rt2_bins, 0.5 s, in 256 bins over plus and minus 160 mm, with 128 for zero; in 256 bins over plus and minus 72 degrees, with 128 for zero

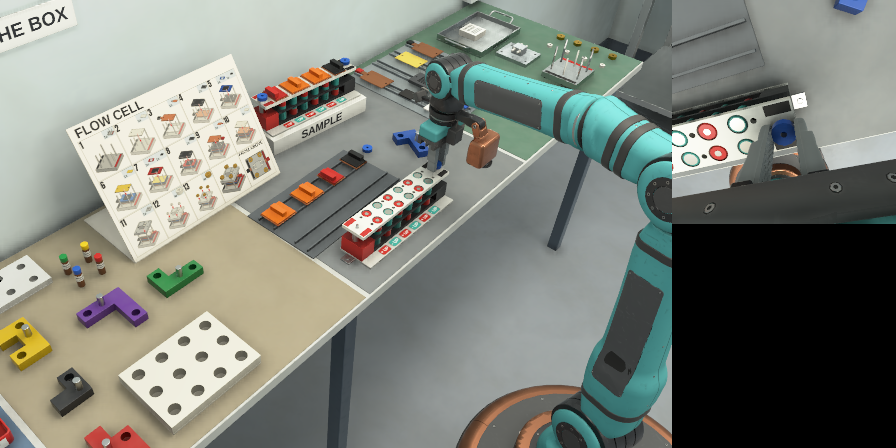R 646 9 94, 0 0 -100, 27 -96 0, 23. Camera -273 859 1030, 62 -40 -68, -51 -86 3

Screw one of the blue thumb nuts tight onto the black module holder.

0 128 128 128 128 128 138 167
